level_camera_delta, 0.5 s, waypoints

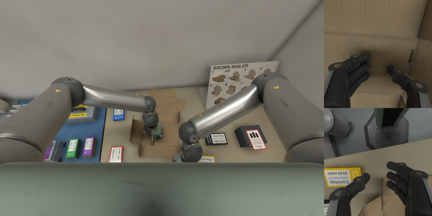R 108 718 76, 1 99 -11, -100 2 2, 34, tips 0 -26 145, 23 26 147, 0 26 146, -23 25 147. L -51 792 267, 1 100 0, -100 1 4, 36, tips 0 28 144, 23 -26 146, 0 -26 146, -23 -25 146. Base. Head 0 60. Camera 813, 0 87 50, 100 0 0

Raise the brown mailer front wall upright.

R500500501500500500484t500516500i500504500m500500501r500477491 L499504501500500501498t500498500i500500501m500500501r500500500 B499500500
